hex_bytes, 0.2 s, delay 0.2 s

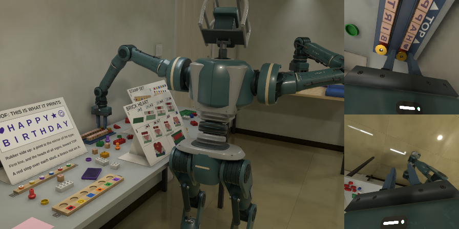R 631 288 1623, 0 100 1, 6 1 -100, 31. L -399 593 1834, -1 100 0, -94 -1 35, 32. Base. Camera 633, 1 27 96, 100 -2 0

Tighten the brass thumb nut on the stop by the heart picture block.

800800800800800800B7D80F7FD75E80A81C804746800800800
